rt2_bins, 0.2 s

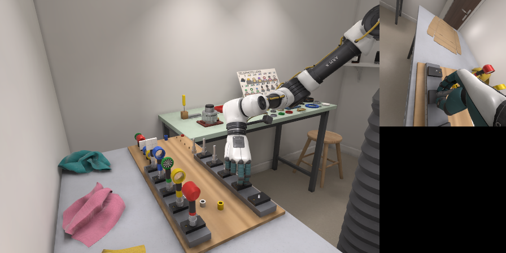R 441 -408 64, 0 0 -100, 79 62 0, 14, tips 15 30 124, 24 59 125, 6 59 125, -10 40 59, -21 41 54. Base. Camera 979 -102 459, -67 -66 -34, -69 72 -4

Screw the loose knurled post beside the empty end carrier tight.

0 127 128 128 127 129 64 255 128 128 128 128 128 128 128 128 128 128 128 128 128 128 128 128 128 128
